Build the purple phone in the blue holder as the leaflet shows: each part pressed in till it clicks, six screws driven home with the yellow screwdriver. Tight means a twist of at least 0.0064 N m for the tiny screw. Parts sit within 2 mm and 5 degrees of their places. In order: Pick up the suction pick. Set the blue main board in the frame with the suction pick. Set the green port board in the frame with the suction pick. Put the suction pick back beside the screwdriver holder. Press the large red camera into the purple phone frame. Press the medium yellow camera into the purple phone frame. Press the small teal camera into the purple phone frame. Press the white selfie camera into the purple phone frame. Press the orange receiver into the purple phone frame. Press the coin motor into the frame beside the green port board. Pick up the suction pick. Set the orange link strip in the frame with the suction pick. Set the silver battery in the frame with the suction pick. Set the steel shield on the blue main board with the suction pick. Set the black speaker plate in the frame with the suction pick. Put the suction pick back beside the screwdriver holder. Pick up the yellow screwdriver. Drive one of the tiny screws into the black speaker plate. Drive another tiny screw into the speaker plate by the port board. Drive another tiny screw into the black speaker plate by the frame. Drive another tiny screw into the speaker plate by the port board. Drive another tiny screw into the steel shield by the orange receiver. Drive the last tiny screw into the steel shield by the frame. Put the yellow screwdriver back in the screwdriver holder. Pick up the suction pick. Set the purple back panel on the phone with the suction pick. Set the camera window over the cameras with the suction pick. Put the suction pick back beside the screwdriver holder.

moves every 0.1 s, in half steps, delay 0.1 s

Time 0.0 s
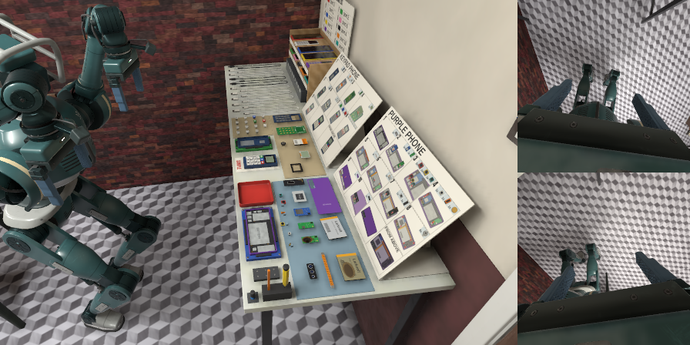C541 R396621384499600500490500401110e330595362 L404616468500600499490499401110e369582532

hold
L502504514
L508510537
L513512555
L513512559e498506549
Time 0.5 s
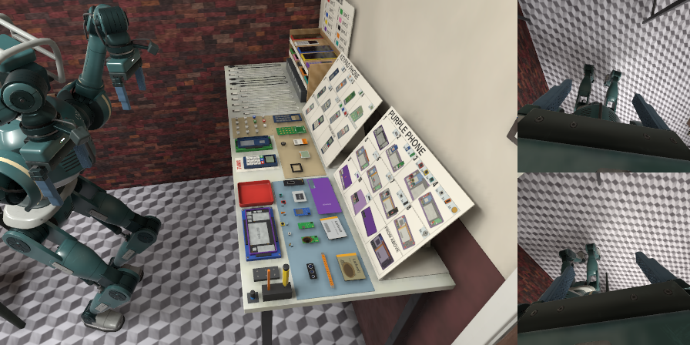C541 R396621384499600500490500401110e330595362 L405618474500600499490499401110e369582538

L513514557e495506547
L513514557e495508547
L513514557
L513512557e510520551
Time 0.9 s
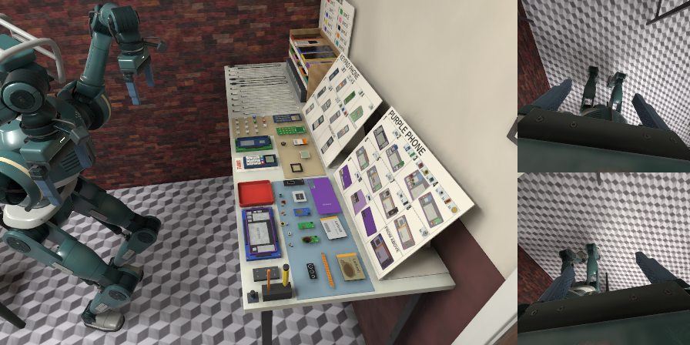C541 R396621384499600500490500401110e330595362 L408621486500600499490499401110e369584548

L513512557e514524552
L513514557
L513514557
L511514557
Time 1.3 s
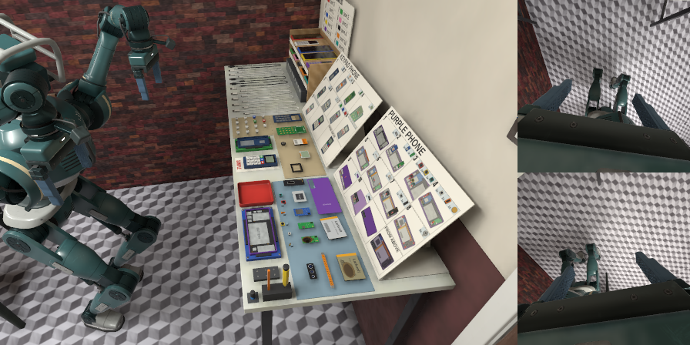C541 R396621384499600500490500401110e330595362 L411623499500600499490499401110e370589559

L511514557
L513514557e492516536
L513512557e489516534
L513512555e491518534
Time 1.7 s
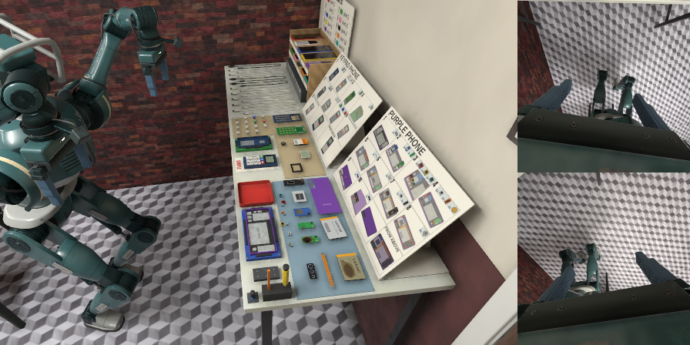C541 R396621384499600500490500401110e330595362 L414626509500600499490499401110e370592566

L513514557
L513514557
L513514557
L513512557
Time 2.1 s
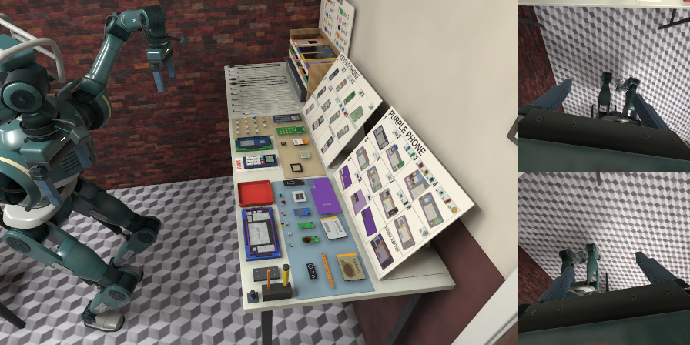C541 R396621384499600500490500401110e330595362 L417629523500600499490499401110e368598575

L509510541
L503504520
hold
hold
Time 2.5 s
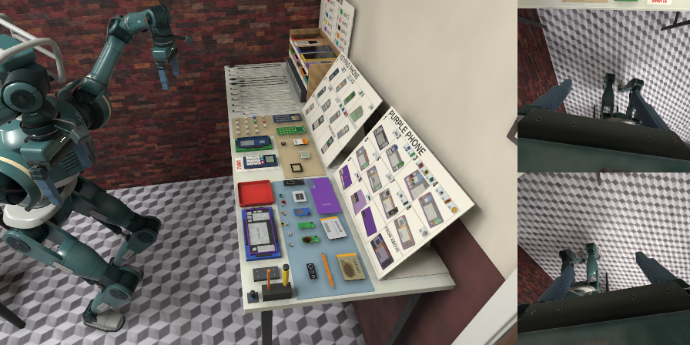C541 R396621384499600500490500401110e330595362 L418630528500600499490499401110e367601579

hold
B503500500
B511498500
B522496500
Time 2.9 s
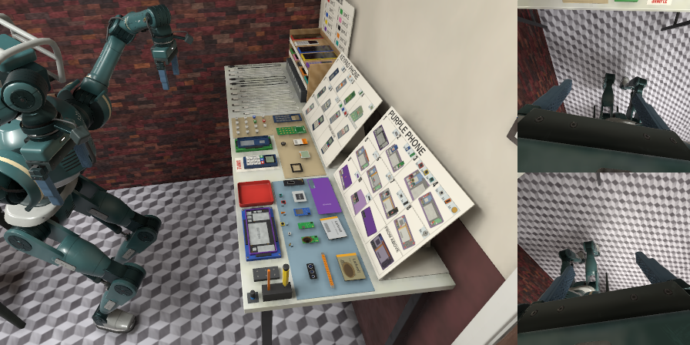C541 R397621383500600500490500401110e331595362 L419630528500600499490499401110e369601578

B534495500
B544494499
B552492499
B559491500
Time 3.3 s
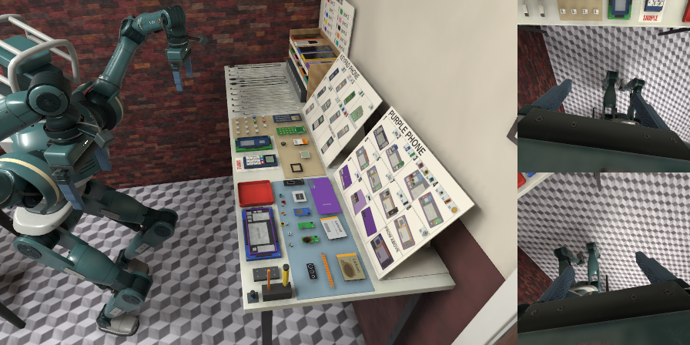C541 R414621379500600500490499401110e348595357 L436630523500600499490499401110e386601574

B563490500
B566490499
B567490499
B566490500
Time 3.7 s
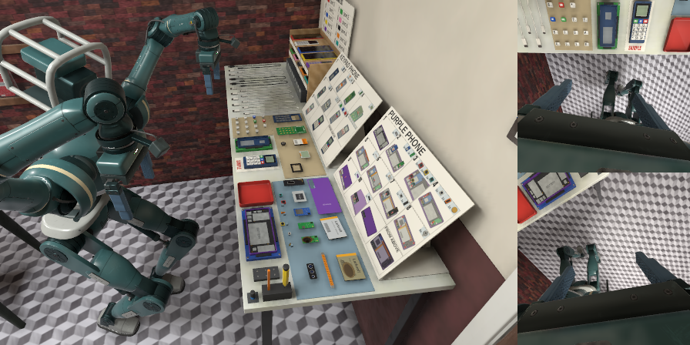C541 R441621371500600500490500401110e375595350 L464630516500600499489499401110e414601566

B563490500
L500500500 B558491499
B551492499
B543494500
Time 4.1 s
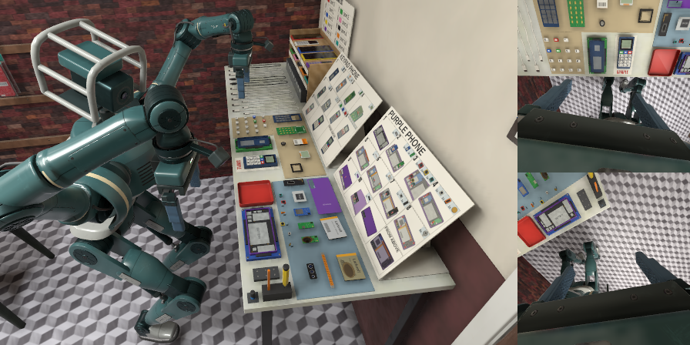C541 R463621365499600500489500401110e394595345 L486630510500600499489499401110e433601561

B533495500
B523497500
B512498500
hold
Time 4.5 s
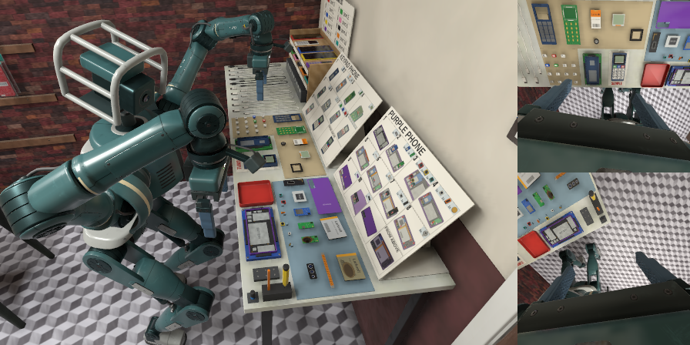C541 R477622362499600500489500401110e410595341 L500631506500600499489499401110e449601557

hold
hold
hold
hold
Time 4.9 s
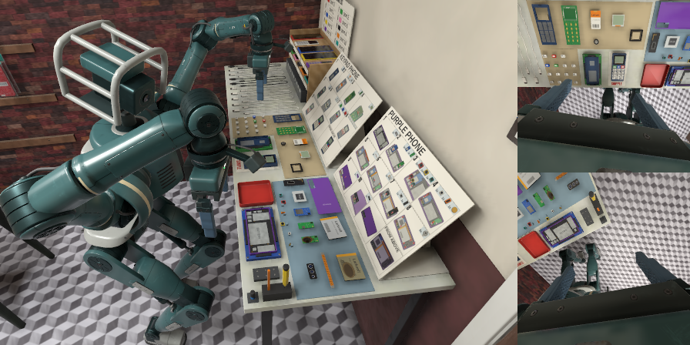C541 R476621362499600500489500401110e410595341 L499630507500600499489499401110e449601557

hold
R500498500 L500498500
R500492500e500492500 L500492500e500492500
R500480500e500478500 L500480500e500478500
R500464500e500464500 L500464500e500464500
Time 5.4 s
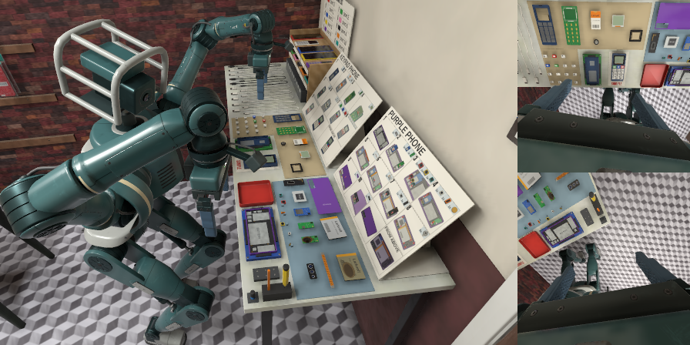C541 R476619362499600500489500401110e410593341 L499628507500600499489499401110e449599557

R500454500e500456502 L500454500e500458498
R500448500e503454504 L500448500e501456496
R500450500e503456504 L500450500e500456498
R500456500e500458502 L500456500e500458498
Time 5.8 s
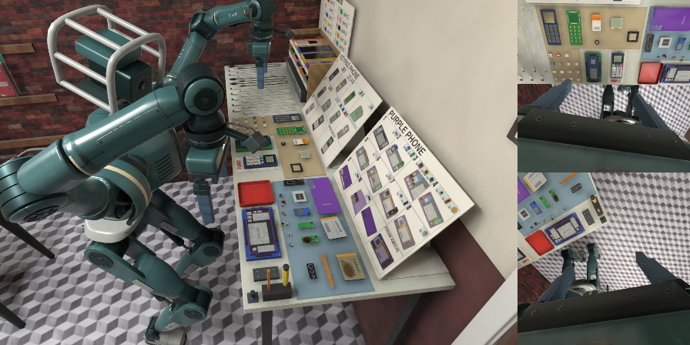C541 R476610362499600500489500401110e410586341 L499619507500600499489499401110e449592556

R500462500e500460500 L500462500e500460500
R500462500e500460498 L500462500e500460502
R500458500e500458498 L500458500e500458500
R500460500e500458500 L500460500e500458500
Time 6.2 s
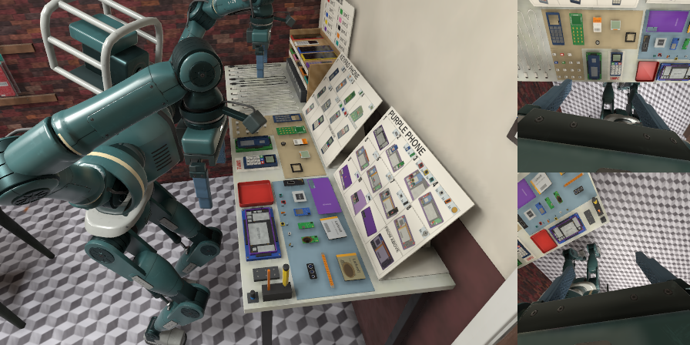C541 R476601362499600500489500401110e410577342 L499610507500600499489499401110e449583556

R500460500e500458500 L500460500e500458500
R500460500e500458500 L500460500e500458500
R500458500e500458500 L500458500e500458500
R500464500e500460498 L500464500e500460502
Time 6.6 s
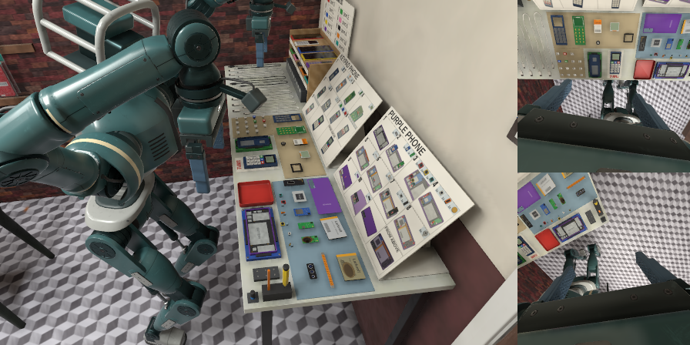C541 R476591362499600500489500401110e410566342 L499600507500600499489499401110e449572556

R500474500e499466494 L500474500e501466504
R500490500 L500490500
hold
hold
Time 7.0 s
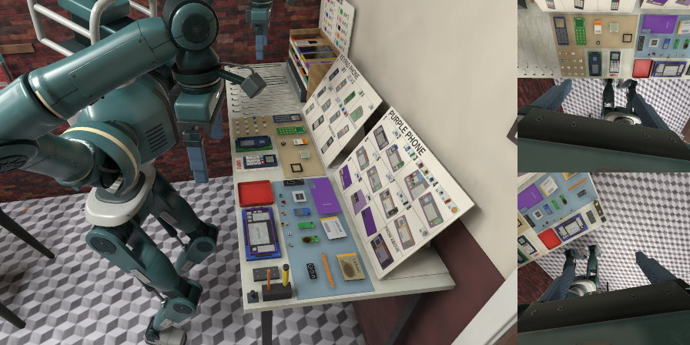C541 R476588362499600500489500401110e410562341 L499597507500600499489499401110e449567557

hold
hold
hold
R499500496
R496502490500504498500
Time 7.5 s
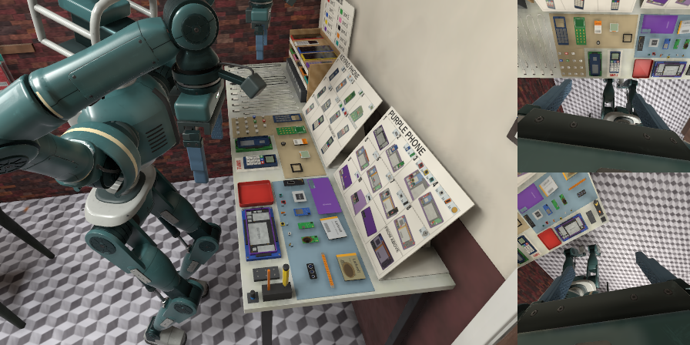C541 R476588362499600500489500401110e410562341 L499597507500600499489499401110e449567557

R491504479500506498500
R487506468500510498500e476508490
R483512458499512496500e468510489
R478516453499514494500e461516484
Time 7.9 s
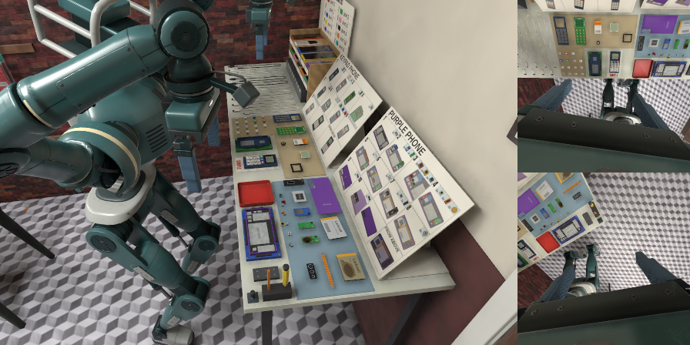C541 R474589355502600499483500402110e405563338 L499597507500600499489499401110e449567557

R473522444499516494500e458524476
R472528440501518496500e455530475
R470538436503520495500e453538473
R468546438503518495500e453546473
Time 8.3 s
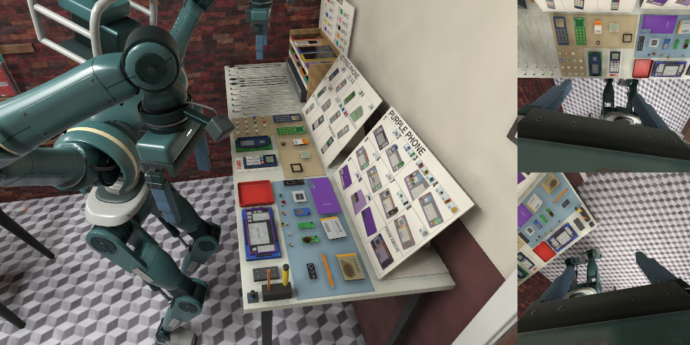C541 R468596343506600500470502405110e396570333 L499597507500600499489499401110e449567557

R469556444503516495500e455552471
R472564450506514497500e461560470
R479572459506510497500e467564471
R487580470508508497500e475570472
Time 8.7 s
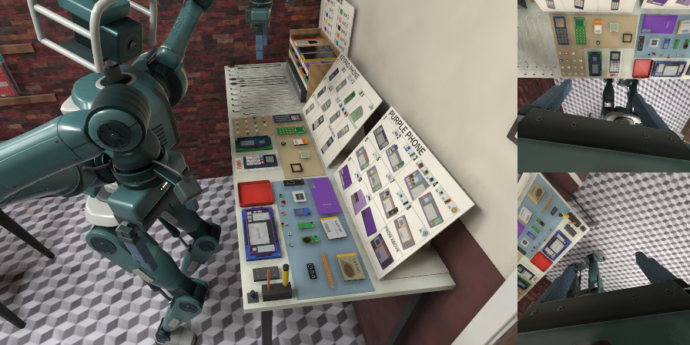C541 R462609332509600503461507408110e387583327 L499597507500600499489499401110e449567557

R496582485508504497500e483572472
R504584497506498499500e496574472
R514584512506494497500e506574475
R522580525504490497500e519568479
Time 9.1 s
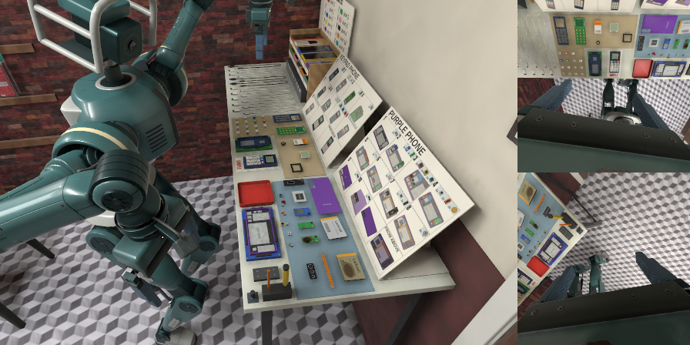C541 R462625330511599508460512409110e385595322 L499597506500600499489499401110e449567557

R528572538501486496500e529566481
R534564547501482496500e538558484
R537554557499480494500e544552485
R538548561497478494500e549542488
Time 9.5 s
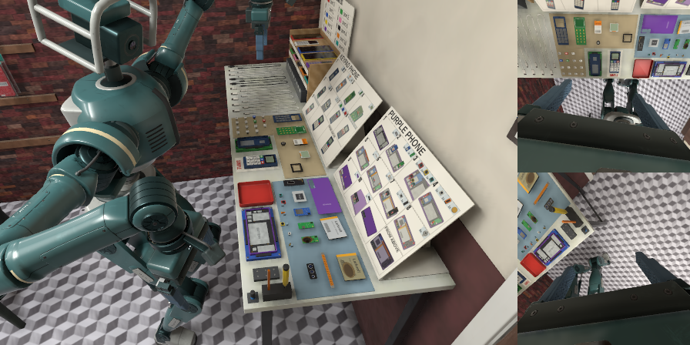C541 R468640339513598511471515405110e390609318 L499597507500600499489499401110e449567557

R538536563495476493500
R536530563493476493500
R532522562493478491500e550518498 Le500500500
R528516558491478491500e547508501
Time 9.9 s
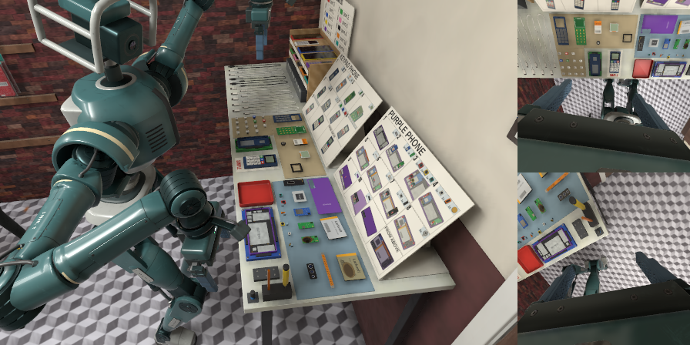C541 R476647352516598509488511401110e402617316 L499597507500600499489499401110e449567557

R523510553491480491500e543500501 Le500498500
R518510548491482493500e541500502
R516506538493484493500e533496503 Le500500498
R511504533493486495500e527496506
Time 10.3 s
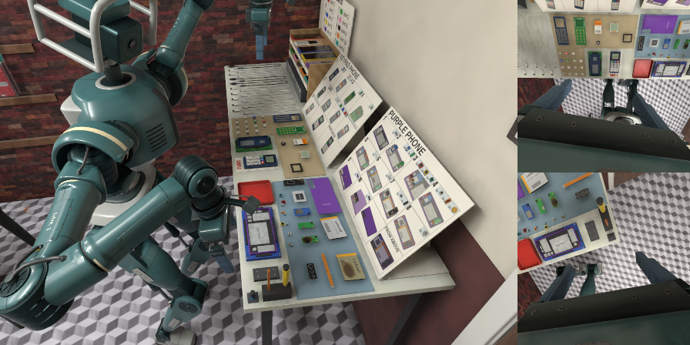C541 R481650363521598505503504400110e411618317 L499597507500600499489499401110e449567557

R508502525493490495500e521496505
R505502519495492497500e515496504
R504500510498494498500e507498503
Re500498500
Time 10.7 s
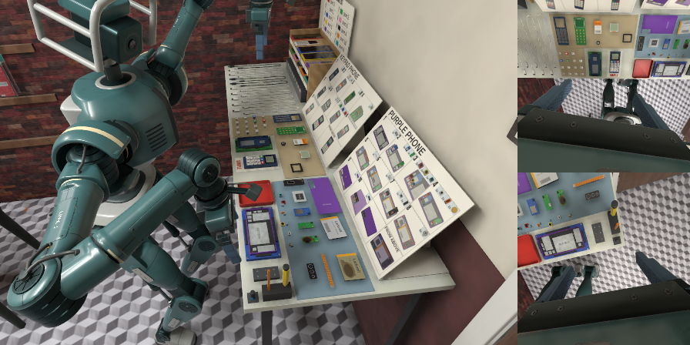C541 R482650368524597502511500401110e417617317 L499597507500600499489499401110e449567557

R500500500
hold
hold
hold
R508500489
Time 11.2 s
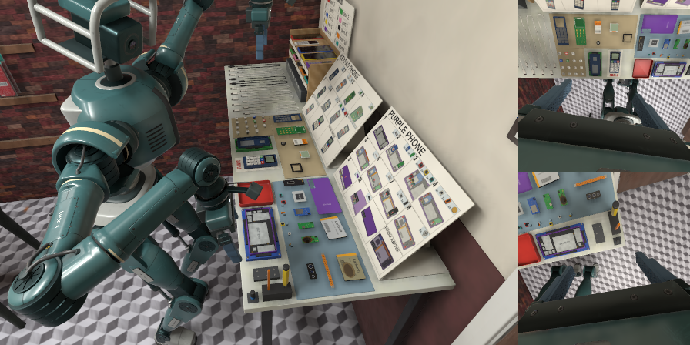C541 R482650368524597503511500401110e417617317 L499597507500600499489499401110e449567557

R520502475
R537510454
R547528442500500500460
R536568456500502500460
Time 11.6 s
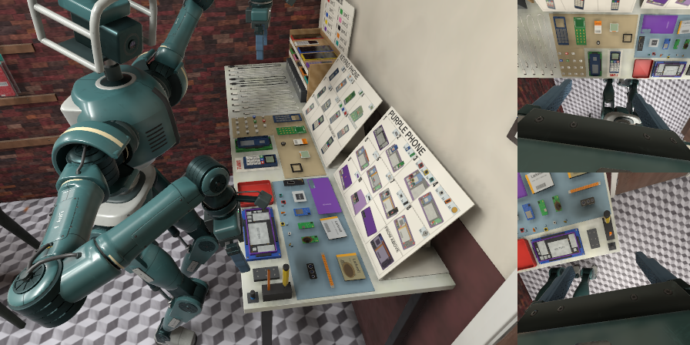C541 R489653359524597503511500401110e416618317 L499597507500600499489499401110e449567557

R515606479500502500460
R503618495
R498608500
R498578500
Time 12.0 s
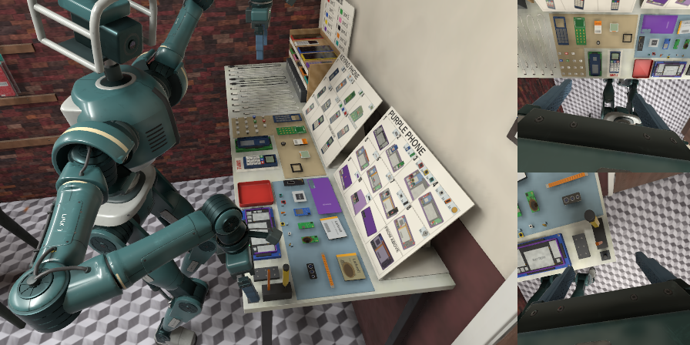C541 R492675357523597503510500401107e414622317 L499597507500600499489499401110e449567557

R498546500500500498460
R500520502500500498460
R498506502500500500460
R500500500500500500460
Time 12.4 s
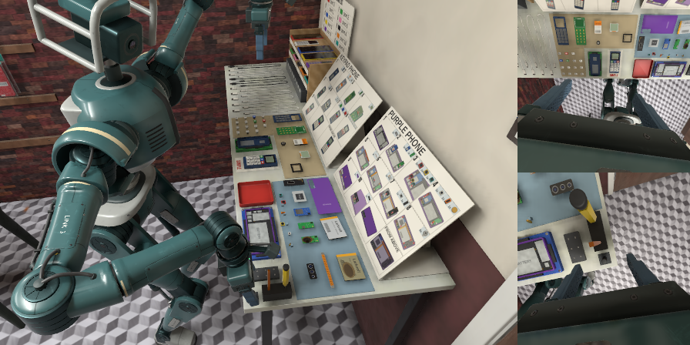C541 R491681357524597503510500401075e414623317 L499597507500600499489499401110e449567557

R500500500500500500460
R500500500500500500464
hold
hold
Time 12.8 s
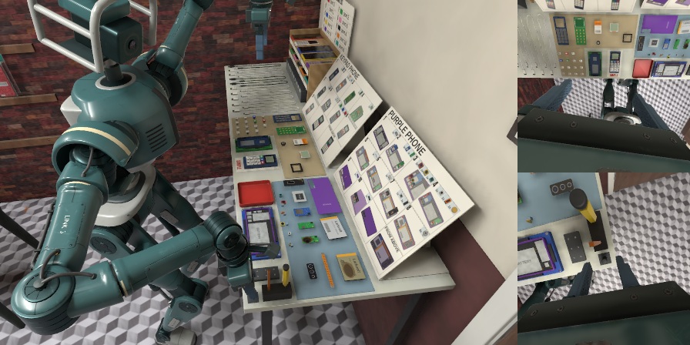C541 R491681357524597503510500401035e414623317 L499597507500600499489499401110e449567557

hold
R500508500
R502522500
R502538502
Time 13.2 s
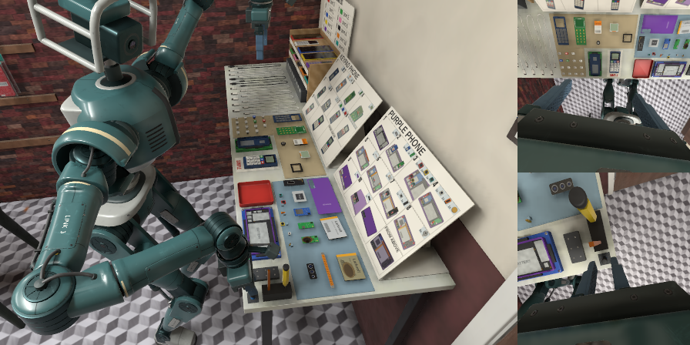C541 R491683357524597503510500401026e414623317 L499597507500600499489499401110e449567557

R500548502
R500542500
R500530500
R500514500
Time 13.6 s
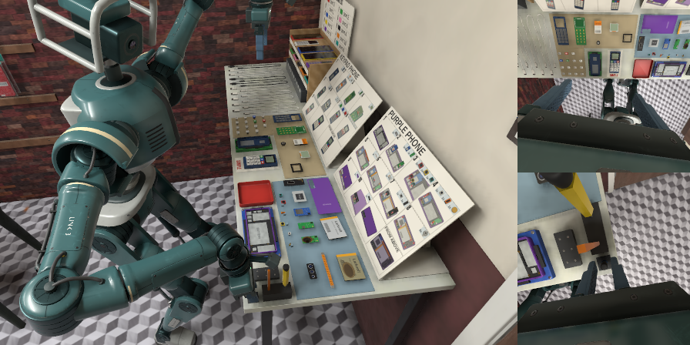C541 R492692357524597503510500401026e416625317 L499597507500600499489499401110e449567557

hold
hold
R500500500500500500474
hold
hold
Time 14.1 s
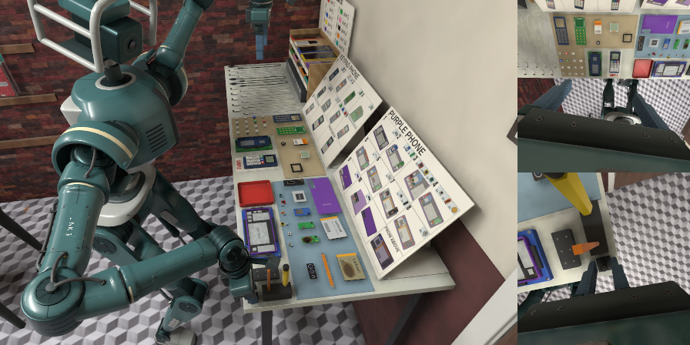C541 R492693357524597503510500401022e415625317 L499597507500600499489499401110e449567557

hold
hold
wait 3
R500492500
R500484500
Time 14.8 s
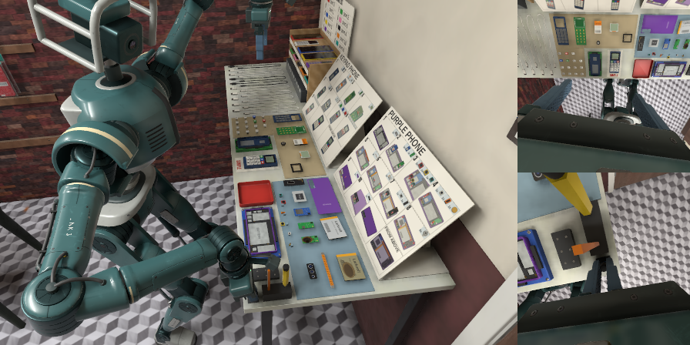C541 R492692357524597503510500401011e415625317 L499597507500600499489499401110e449567557

R502476502
R506472509
R518468536e533494505
R533470566e563500512
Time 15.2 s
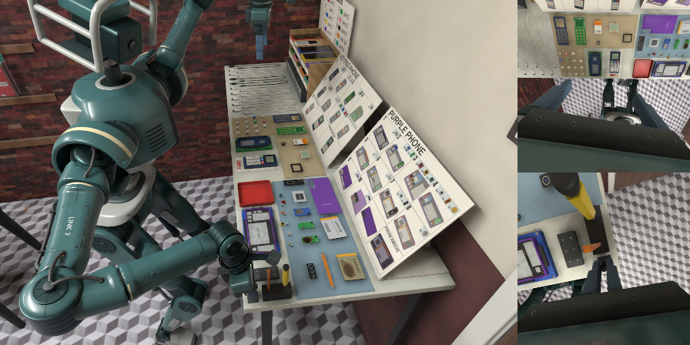C541 R492687358524597503510500400011e418624318 L499597506500600499489499401110e449567557

R549480593e593516526
R556494611e612524541
R559500616
R561500618
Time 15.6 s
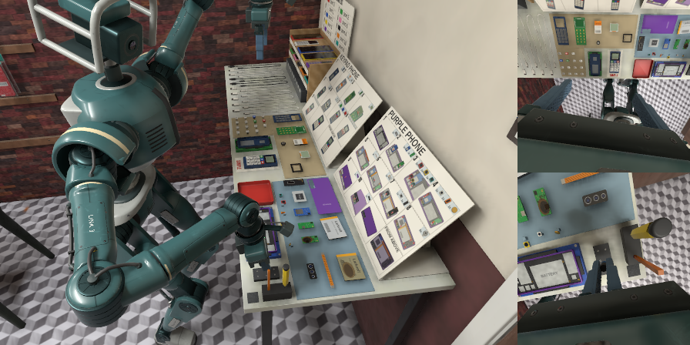C541 R501684376524597503510500401011e434627323 L499597507500600499489499401110e449567557

R559500618
R559500618
R559500616
R559500616
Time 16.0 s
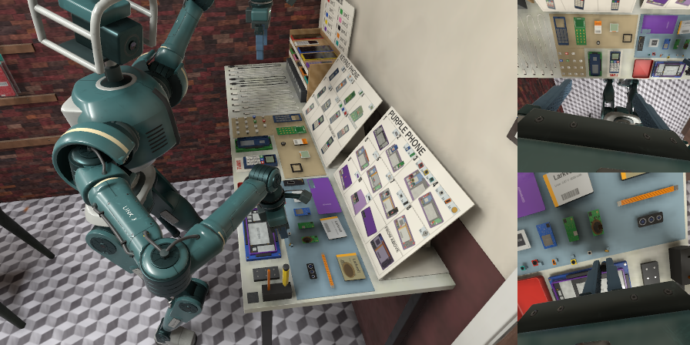C541 R514684400523597502510500400011e457631339 L499597507500600499489499401110e449567557

R553502603
R544504586502500498500
R529510556
R517514532
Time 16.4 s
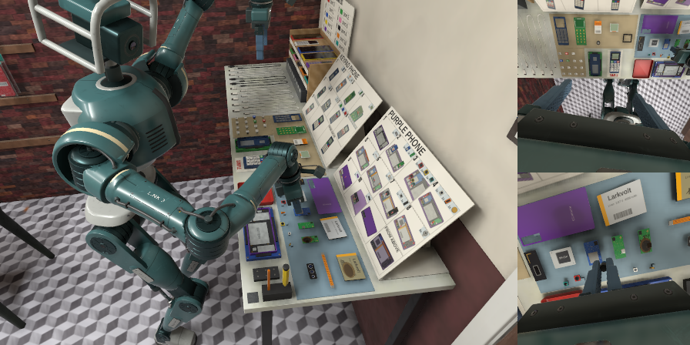C541 R526685424524597503510500400011e473632361 L499597507500600499489499401110e449567557

R508510513
hold
hold
hold
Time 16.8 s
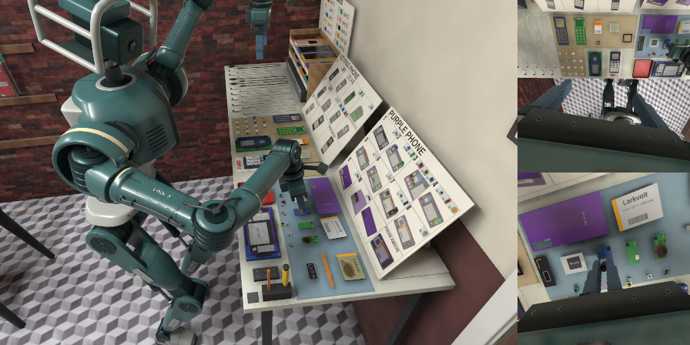C541 R528686427524597503510501400011e473633363 L499597507500600499489499401110e449567557

hold
R498508500
R498516500
R500518500
R500514500
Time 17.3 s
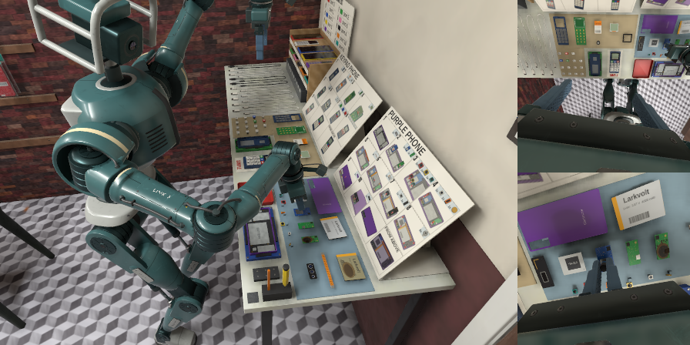C541 R527689427524597503510500400011e473634363 L499597507500600499489499401110e449567557

R500510500
R500508500
hold
hold
R500494500
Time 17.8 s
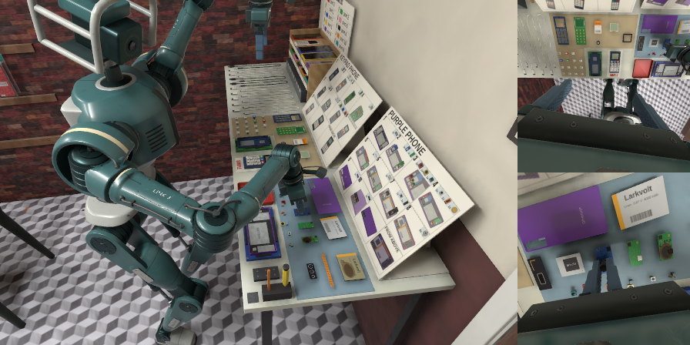C541 R527690427524597503510501400011e473635363 L499597507500600499489499401110e449567557

R498484500
R489472498
R473472494
R436480490
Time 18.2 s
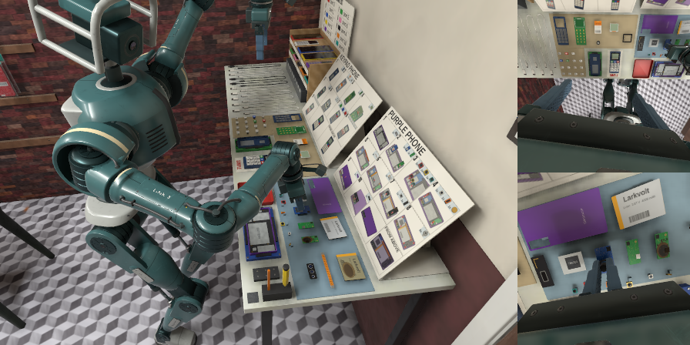C541 R526686427524597503510501400011e473633361 L499597507500600499489499401110e449567557

R400490483
R383498480
R386504482
R415512487
